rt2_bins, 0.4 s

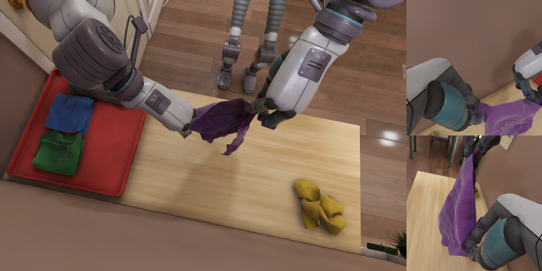R 786 -244 242, -15 9 -98, 49 87 0, 0, tips 18 52 152, 30 64 154, 4 57 153. L 778 -81 356, -3 -20 -98, -99 14 0, 0, tips 21 -52 154, 31 -64 155, 7 -60 153. Base. Camera 980 -177 765, -29 -1 -96, -14 99 3

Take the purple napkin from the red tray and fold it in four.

0 128 128 128 128 128 128 255 128 128 128 128 128 128 128 128 128 128 128 128 128 128 128 255 128 128 128 128 128 128 128 128 128 128 128 128
